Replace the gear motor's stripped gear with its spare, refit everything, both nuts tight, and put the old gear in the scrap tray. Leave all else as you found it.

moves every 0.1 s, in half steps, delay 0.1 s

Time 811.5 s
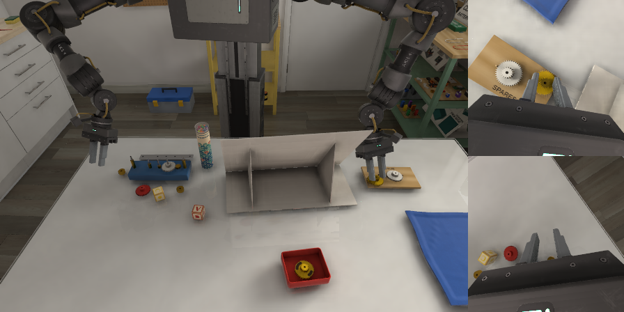C541 R378663437478584451409500541029e347566499 L615684429516586451405500470029e636566472

hold
L500500500500500500486
hold
hold
hold
hold
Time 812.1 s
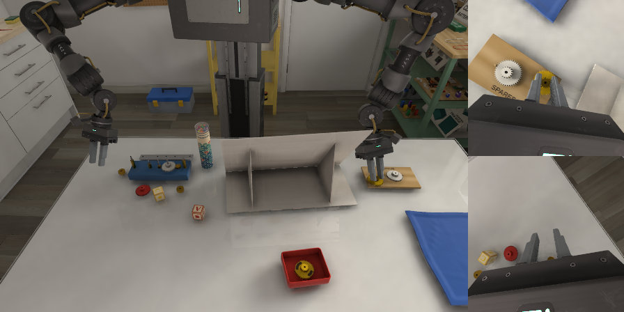C541 R378663437478584451409500541029e347566499 L615684429516586451405500470018e636567471

L500500500500500500496
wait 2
L502488499
L504476495
L511470475
L516470452501502502500
L530470423
L536466403503504501500
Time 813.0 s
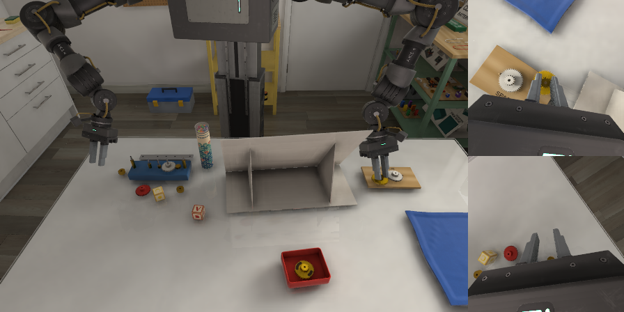C541 R378663438478584451409500541029e347566499 L617679425515586451404500471018e637563473

L531458393503506501500
L520450390503508501500
L496440396503510501500
L473434405502514499500
L446428422500516500500
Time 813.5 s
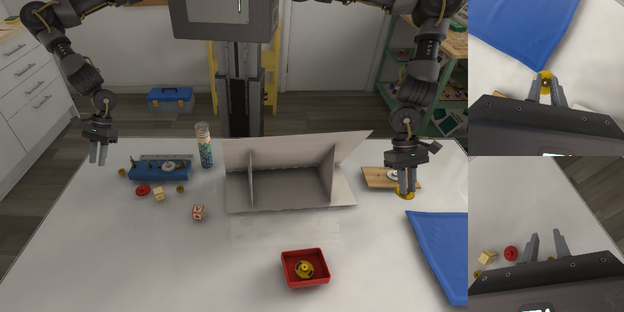C541 R378663437477584451409500541029e347566499 L622668398511587452403499476018e636560469

L427424433500518500500e486478467
L411424450500520500500
L401422460500522500500
L397426469500522500500
L396428472498522501500
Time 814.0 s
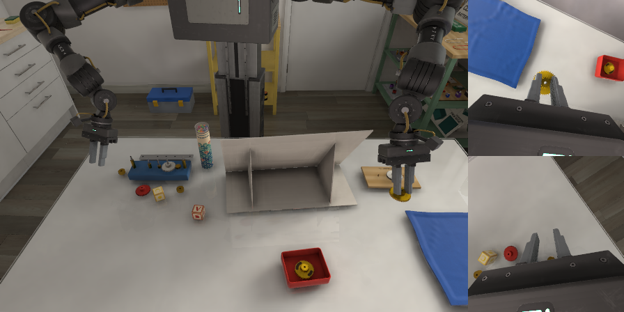C541 R378663437478584451409500541029e347566499 L603649383503587451400500493018e632555461

L392430477498522501500
L388434486498522501500
L383438493497522499500
L382444503497522499500
L381448513500522500500
